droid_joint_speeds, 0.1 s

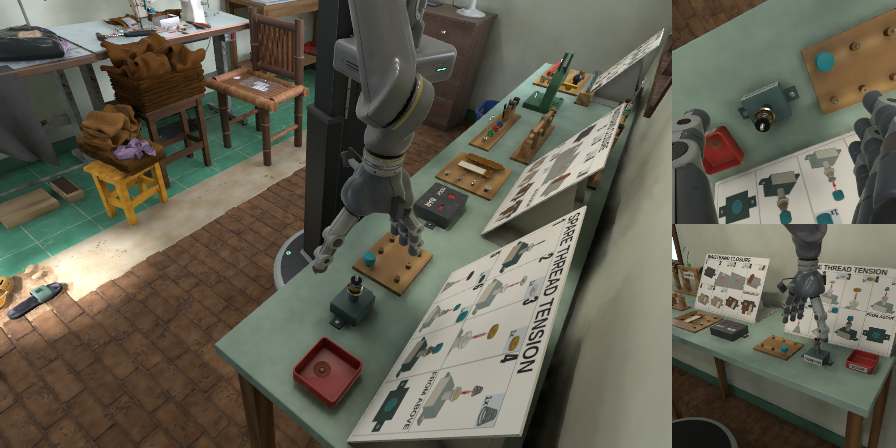R joints 67 48 33 98 -49 53 -112, 474 -386 130, -2 0 -100, 15 99 0, 152, tips 0 -90 176, 30 87 179, 0 86 179, -30 87 178. Torso joints 865. Camera 825 -748 603, -59 48 -65, 58 81 8

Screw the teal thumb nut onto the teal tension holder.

[0.01, -0.05, 0.02, 0.03, 0.02, 0.02, -0.01, 0.12, 0.000, 0.018, -0.003, 0.000, -0.020, -0.002, 0.000, -0.023, -0.004, 0.000, -0.026, -0.002, 0.000]
